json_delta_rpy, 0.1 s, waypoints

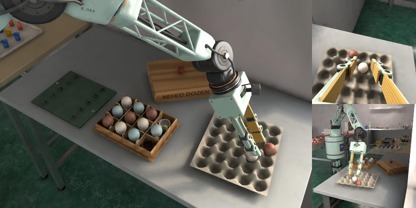R 795 -871 90, 6 -55 -83, -99 -11 0, 50. Base. Camera 129 -903 876, 59 36 -72, 53 -85 1

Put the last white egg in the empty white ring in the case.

{"arm": {"position": {"x": 0.0, "y": 0.0, "z": -8.0}}}
